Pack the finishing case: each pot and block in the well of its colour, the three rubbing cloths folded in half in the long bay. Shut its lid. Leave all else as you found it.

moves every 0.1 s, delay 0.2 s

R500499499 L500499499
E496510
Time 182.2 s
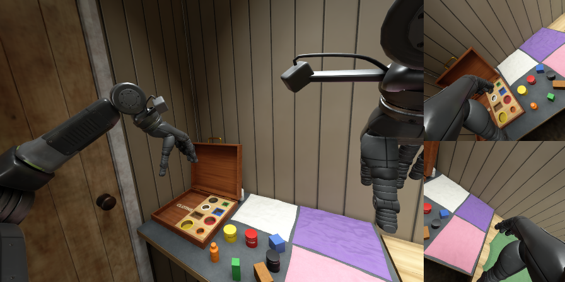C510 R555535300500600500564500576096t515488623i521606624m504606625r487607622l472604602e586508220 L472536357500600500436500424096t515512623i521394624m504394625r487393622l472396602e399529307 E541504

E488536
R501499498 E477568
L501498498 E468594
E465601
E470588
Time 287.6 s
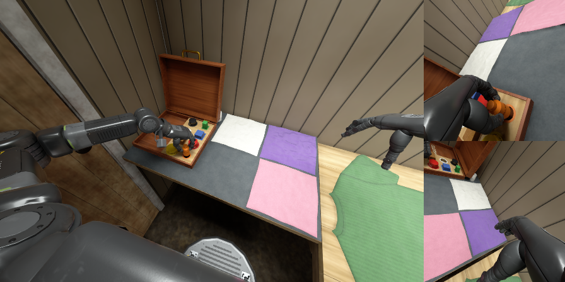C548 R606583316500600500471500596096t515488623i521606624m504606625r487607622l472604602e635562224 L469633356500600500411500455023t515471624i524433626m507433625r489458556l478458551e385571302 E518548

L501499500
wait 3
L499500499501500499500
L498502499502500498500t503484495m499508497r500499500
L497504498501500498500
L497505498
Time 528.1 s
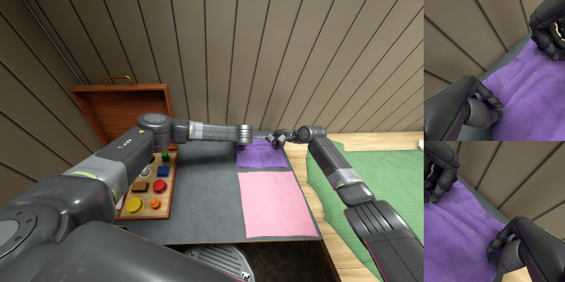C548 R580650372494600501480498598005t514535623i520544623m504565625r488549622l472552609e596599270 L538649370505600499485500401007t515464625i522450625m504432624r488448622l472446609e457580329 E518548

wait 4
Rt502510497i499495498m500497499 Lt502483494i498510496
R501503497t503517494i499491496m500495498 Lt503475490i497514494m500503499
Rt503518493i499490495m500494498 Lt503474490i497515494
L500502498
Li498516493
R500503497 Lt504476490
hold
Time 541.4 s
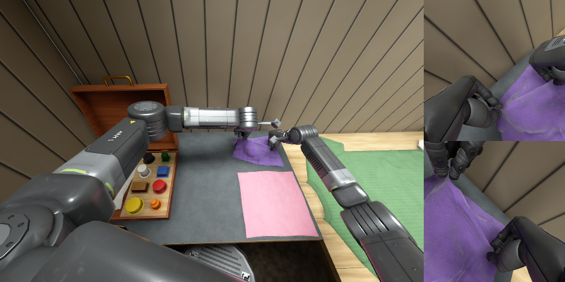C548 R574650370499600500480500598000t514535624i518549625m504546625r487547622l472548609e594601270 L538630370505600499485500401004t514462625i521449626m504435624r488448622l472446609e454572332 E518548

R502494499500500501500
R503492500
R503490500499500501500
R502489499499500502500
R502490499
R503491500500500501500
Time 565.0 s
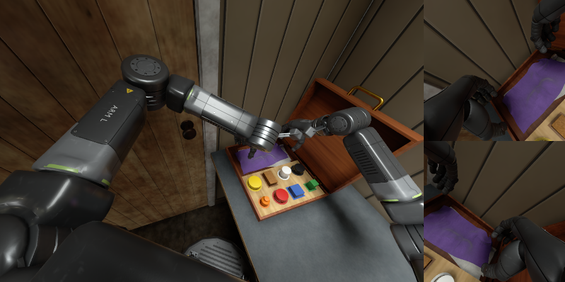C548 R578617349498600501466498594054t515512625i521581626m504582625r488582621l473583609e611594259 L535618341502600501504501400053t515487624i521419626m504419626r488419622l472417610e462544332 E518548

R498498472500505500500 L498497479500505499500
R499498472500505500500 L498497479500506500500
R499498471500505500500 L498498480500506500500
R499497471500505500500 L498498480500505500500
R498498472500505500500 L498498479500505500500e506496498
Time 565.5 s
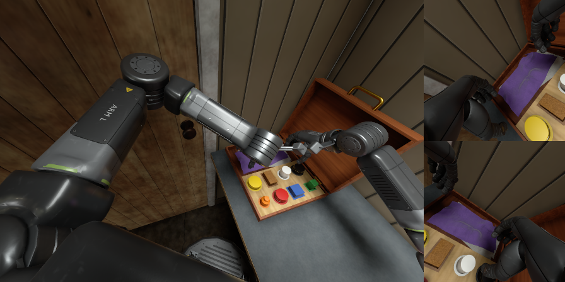C548 R578617335498600502475498597055t515512625i521581626m504582625r488582621l473584609e617596246 L534617330502600501494502400053t515488624i521419626m504419626r488418622l472417610e462543332 E518548

R498498472499505500500 L498498479500505500500
R499497472499505500500 L497498480500505500500
R499498476500504500500 L497498483500504500500
R498498482500503500500 L498498487500503500500
R499498488500502500500 L499499490500502500500
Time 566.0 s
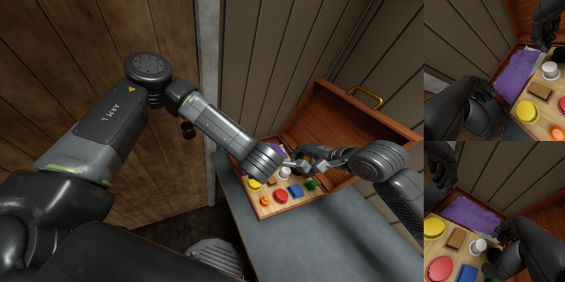C548 R578616320497600502484498599055t515512625i521581626m504582625r488582621l473584609e622596234 L533616320502600502485502401053t515488624i521419626m504419626r488418622l472417610e464542332 E518548

R499499493 L499499494500502500500
R499500496
hold
hold
hold
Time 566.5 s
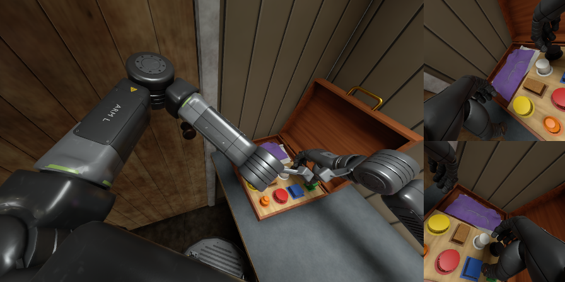C548 R578616315497600502487497599055t515512625i521581626m504582625r488582621l473584609e623595229 L533616317502600502482502402053t515488624i521419626m504419626r488418622l472417610e465543332 E518548

L499499499
hold
B500500496
B499500489
B498500480
B497499472
B497499464
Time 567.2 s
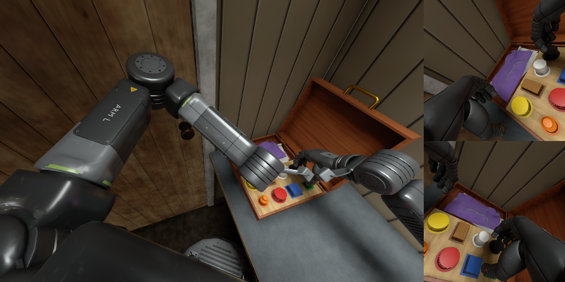C548 R578616315497600502486498599055t515512625i521581626m504582625r488582621l473584609e623595229 L533616316502600502482502402053t515488624i521419626m504419626r488418622l472417610e465543331 E518548

R499498499500501500500 L499499499 B497499457
B496500450
B495500444
B494499438
B494499433
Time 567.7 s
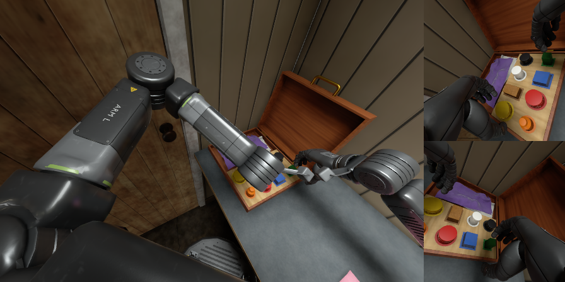C548 R577616315497600502487498599055t515512625i521581626m504582625r488582621l473584609e623595232 L533616317502600502482502402053t515488624i521419626m504419626r488418622l472417610e463543331 E518548

B494499429
B494499425
B493499422
B493499419
B493499418
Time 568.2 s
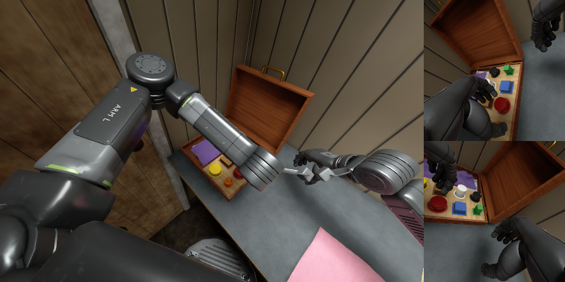C548 R577616315497600502487498599055t515512625i521581626m504582625r488582621l473584609e623595233 L533616317502600502482502402053t515488624i521419626m504419626r488418622l472417610e462543331 E518548

B493500417
B493500417
B493499418
B493499421
B493499424
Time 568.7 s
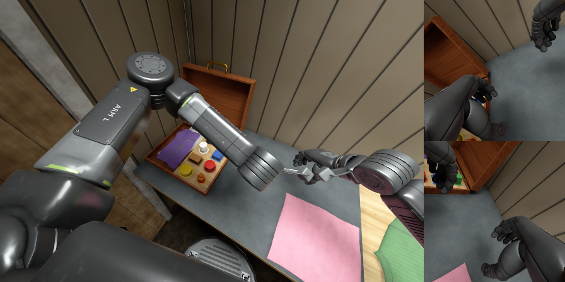C548 R577616315497600502487498599055t515512625i521581626m504582625r488582621l473584609e623595233 L533616317502600502482502402053t515488624i521419626m504419626r488418622l472417610e462543331 E518548

B493499426
B494499432
B495499437
B495499442
B496500448
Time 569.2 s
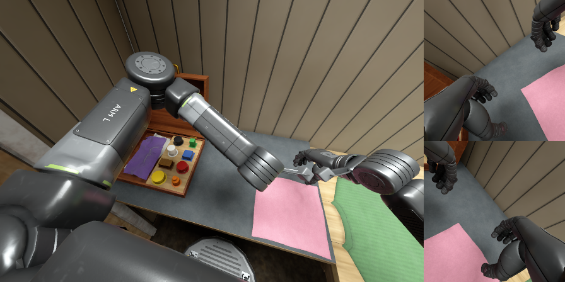C548 R577616315497600502487498599055t515512625i521581626m504582625r488582621l473584609e623595229 L533616317502600502482502402053t515488624i521419626m504419626r488418622l472417610e465543332 E518548

B496500455
B497499463
B497499470
B498500478
B499500486
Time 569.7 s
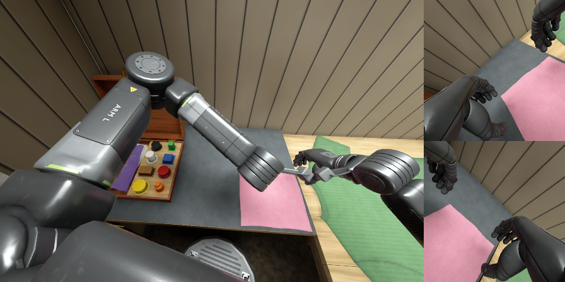C548 R577616315497600502487498599055t515512625i521581626m504582625r488582621l473584609e623595231 L533616317502600502482502402053t515488624i521419626m504419626r488418622l472417610e464543332 E518548

B500500494
hold
hold
hold
hold
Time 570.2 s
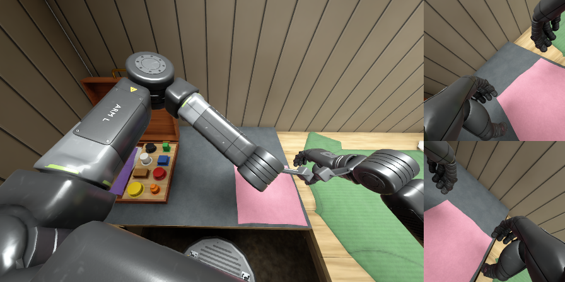C548 R577616315497600502487498599055t515512625i521581626m504582625r488582621l473584609e623595229 L533616317502600502482502402053t515488624i521419626m504419626r488418622l472417610e465543332 E518548

R499502499 L499502499
R499505500 L499506500
R499510500 L499511500
R499515500 L499515500
R498520500 L499519500
R498523499 L498523500
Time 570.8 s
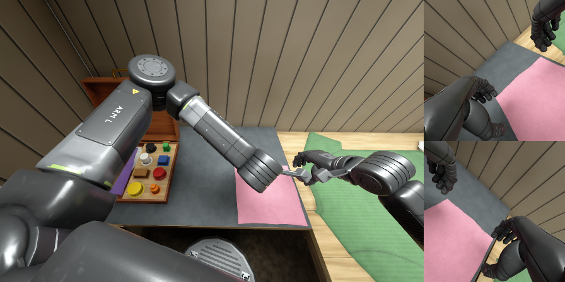C548 R578619316497600502487498599055t515512625i521581626m504582625r488582621l473584609e623595228 L533619317502600502482502402053t515488624i521419626m504419626r488418622l472417610e466545332 E518548

R499524500499500500500 L498525500499501500500e503514500
R500524500 L499524500
R499525500 L499524501
R499524500500501499500 L499524500e500524499
R499524500 L499524500500500499500e496529499
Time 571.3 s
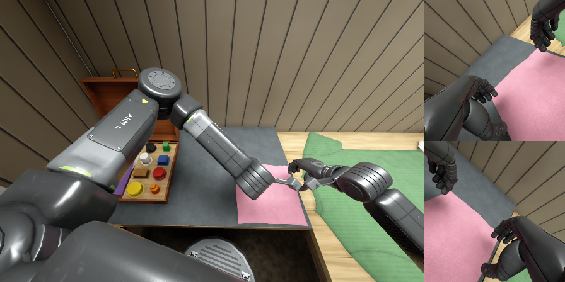C548 R577631316497600501487499599055t515512625i521581626m504582625r488582621l473584609e621599225 L533631317502600501481501402053t515488624i521419626m504419626r488418622l472417610e467552332 E518548

R499524500 L499524500e496526499
R499520500 L499521501e496525498
R499515499500500500500 L499516500e494524498
R499510499 L499510500e495517498
R499506500 L499505500
